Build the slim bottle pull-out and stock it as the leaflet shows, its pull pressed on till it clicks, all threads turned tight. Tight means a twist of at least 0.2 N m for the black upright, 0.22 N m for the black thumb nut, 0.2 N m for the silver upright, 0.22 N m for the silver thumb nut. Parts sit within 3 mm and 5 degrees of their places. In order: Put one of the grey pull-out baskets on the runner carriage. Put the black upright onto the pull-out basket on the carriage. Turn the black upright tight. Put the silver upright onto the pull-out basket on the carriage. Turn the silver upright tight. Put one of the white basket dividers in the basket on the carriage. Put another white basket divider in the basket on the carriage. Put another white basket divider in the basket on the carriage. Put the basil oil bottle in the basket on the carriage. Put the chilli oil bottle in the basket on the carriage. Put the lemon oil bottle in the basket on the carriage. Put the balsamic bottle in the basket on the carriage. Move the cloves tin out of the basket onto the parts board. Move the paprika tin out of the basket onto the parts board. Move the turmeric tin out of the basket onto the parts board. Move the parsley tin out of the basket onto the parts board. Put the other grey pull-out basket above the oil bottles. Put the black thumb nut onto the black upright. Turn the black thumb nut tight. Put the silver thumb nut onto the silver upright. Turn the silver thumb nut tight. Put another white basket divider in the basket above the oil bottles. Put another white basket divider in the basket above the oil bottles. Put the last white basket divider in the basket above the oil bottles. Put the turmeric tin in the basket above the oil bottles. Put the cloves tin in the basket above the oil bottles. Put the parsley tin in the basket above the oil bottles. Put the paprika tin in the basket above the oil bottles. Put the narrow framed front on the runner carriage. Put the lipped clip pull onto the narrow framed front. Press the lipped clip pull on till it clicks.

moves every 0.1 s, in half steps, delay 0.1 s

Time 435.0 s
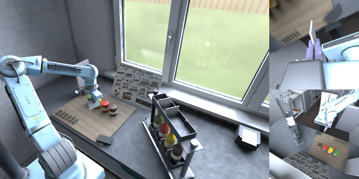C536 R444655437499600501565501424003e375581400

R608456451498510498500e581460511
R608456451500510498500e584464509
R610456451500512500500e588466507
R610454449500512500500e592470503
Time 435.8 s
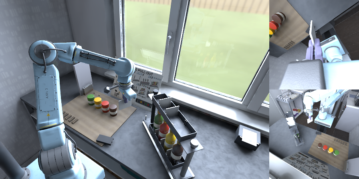C536 R493635414500600500552500415003e414566402

R610454451500510500500e601494492
R610456449500510498500e599500490
R610458449502512498500e603506488
R612470449502512500500e607514491
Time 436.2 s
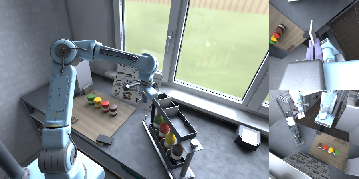C536 R517625403500600500545500411003e437564400

R612488449500512500500e611524493
R608508449500510498500e607534493
R600528454500510498500e599542494
R583534461500510498500e585540493
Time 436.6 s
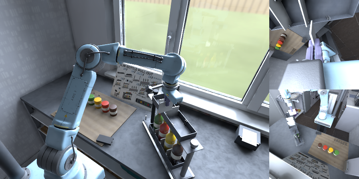C536 R542622392500600500537500407003e461569398

R560530473e561532495
R535520483500504498500
R515510493
hold
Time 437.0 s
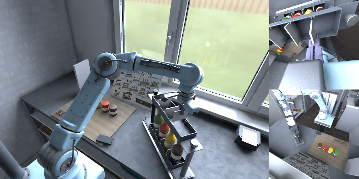C536 R556628385501600500532500405003e475576397

hold
hold
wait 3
R500508500
R500516500
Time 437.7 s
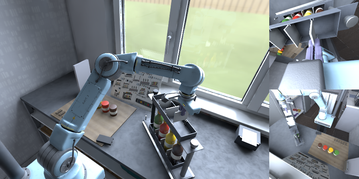C536 R557628385501600500532500405003e475576397

R500520502
R500518500
R500512500
hold
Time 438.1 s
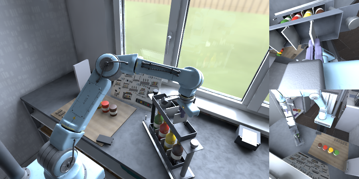C536 R557632385501600500532500405003e476577398

hold
hold
R500514500
R500530500
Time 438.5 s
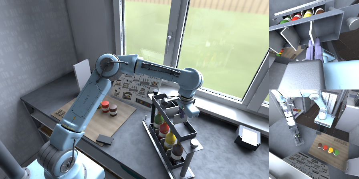C536 R557633385501600500532500405003e476578398

R500534500
R500526500
R498514500
hold
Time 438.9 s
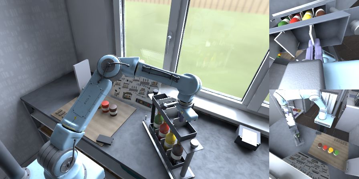C536 R557639385501600500532500405003e476580400

hold
R500500500
R500500500500500500510
R500500500500500500508
hold
